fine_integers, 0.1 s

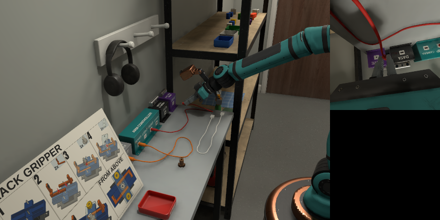R 728 1 66, 74 19 -64, -25 97 1, 10. Camera 157 1160 682, 46 -76 -45, -86 -50 -3
72829,62,6633,-2826,22535,1390,1032

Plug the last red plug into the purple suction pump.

76190,-2717,4792,-1732,22581,830,39
